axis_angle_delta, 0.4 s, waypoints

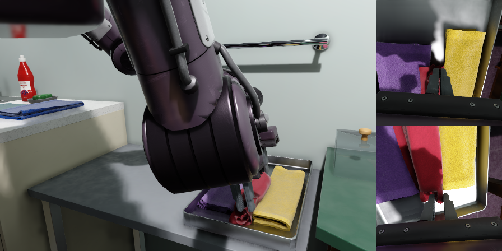R 432 -19 768, 11 -19 -98, 40 -89 22, 15. L 616 93 770, 15 -17 -97, 44 -87 22, 3. Base. Camera 21 -429 1104, 53 81 -25, 83 -55 -4

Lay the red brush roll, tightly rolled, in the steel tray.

right position: 0.0 0.2 2.9; rotation: 0.90 -0.44 -0.01 0.4
left position: 0.0 0.0 0.0; gripper: 0.1
base: 0.0 0.0 0.0
